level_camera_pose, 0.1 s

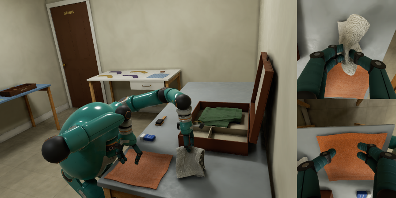R -146 576 866, -1 100 -1, -92 0 38, 46, tips 0 -32 145, 12 31 146, -12 31 147. L 136 570 914, 7 100 -3, -33 0 -94, 4, tips 0 12 144, 12 -9 146, -12 -8 146. Base. Camera 1506, -3 31 95, 99 10 0
R463644467499600499408500538046t500500500i500500500m500500500 L534642478507600497467500406004t500500500i500500500m500500500 B500500500

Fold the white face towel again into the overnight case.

R463644466 L535636480509600496470499405000t500471482i500525487m500524487
